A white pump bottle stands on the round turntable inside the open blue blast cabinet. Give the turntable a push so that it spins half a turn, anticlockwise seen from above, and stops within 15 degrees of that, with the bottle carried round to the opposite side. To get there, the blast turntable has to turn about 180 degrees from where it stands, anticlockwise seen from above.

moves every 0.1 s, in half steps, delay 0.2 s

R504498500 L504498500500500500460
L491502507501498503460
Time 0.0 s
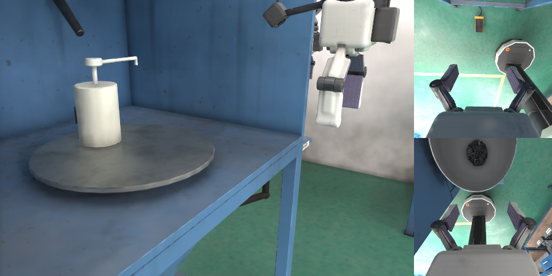C519 R573546516500600500555500583096e635449488 L543531357500600500555500583096e590454298

L467510521503496508460
L437518536505494513460
L414522549508492516460
L401524556509492519460
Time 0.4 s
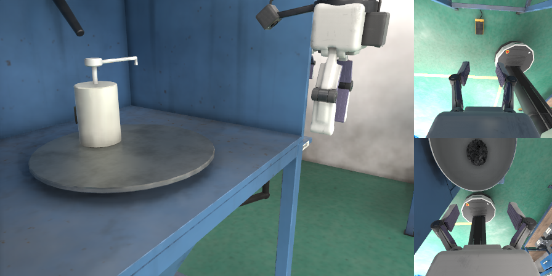C519 R573546515500600500555500583096e635449488 L539533359498600501554500584046e588450301

L395524558511492520469
L393524557510490522500
L393524557512490523500
L393524559511490524500
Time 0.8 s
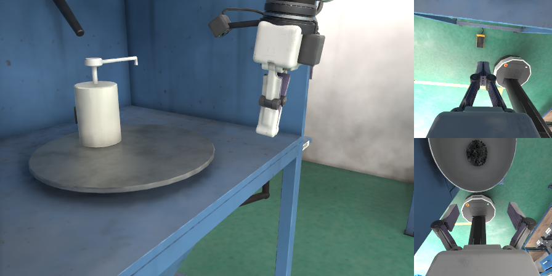C519 R573546516500600500555500583096e635449488 L520538369487599505549502587000e579439323

L391524558512490523500
L392524556512490523500
L392526556512492523500
L393528557511492524500
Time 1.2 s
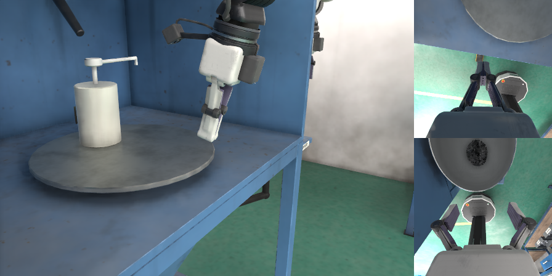C519 R573546515500600500555500583096e635449488 L500543380475596510543502590000e570440343

L396530556510490524500
L397534554510490524500
L399538555510490522500
L407542550510492522500
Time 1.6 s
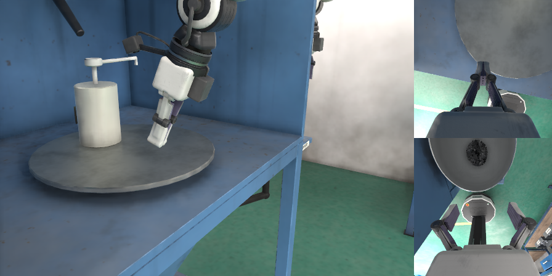C519 R573546515500600500555500583096e635449488 L479549390462591514537502593000e562451360

L422544545509492519500
L445538533508494516500
L464530524505496513500
R504498500 L481516514504498510500
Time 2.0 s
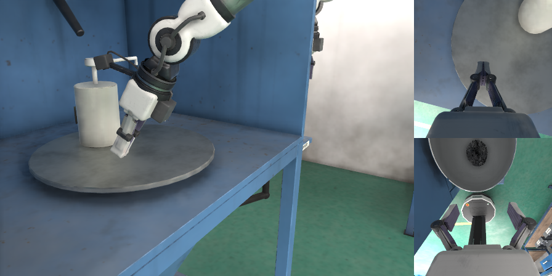C519 R573546516500600500555500583096e635449488 L462558399451586516532501595000e557470374

L495506507
hold
hold
hold
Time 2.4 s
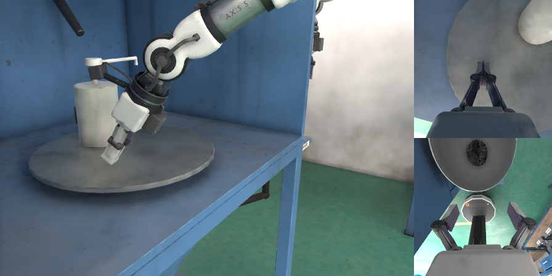C519 R573546515500600500555500583096e635449488 L458561401447583517531500595000e556479377

hold
hold
L507496499
L510494498
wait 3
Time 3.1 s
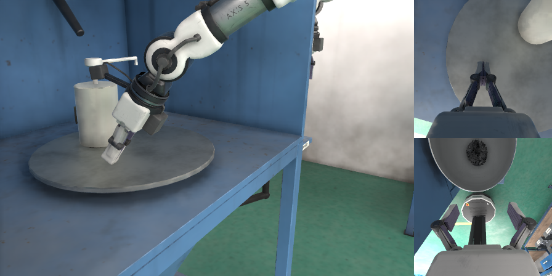C519 R573546515500600500555500583096e635449488 L458561401447583517531500595000e556479377

hold
L504498500
L504504500
L504508500
L504510500
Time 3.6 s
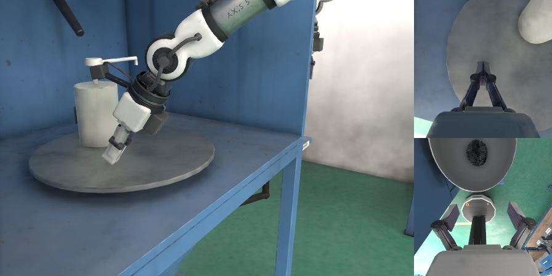C519 R573546515500600500555500583096e635449488 L458561401447583517531500595000e556478377

L504510500
L504510500
L504510500
L506496500
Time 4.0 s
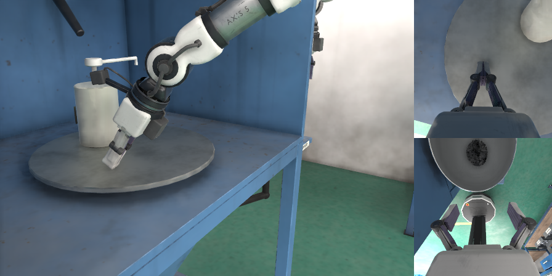C519 R573546515500600500555500583096e635449488 L458563401446583517531500595000e556480377

hold
hold
hold
hold
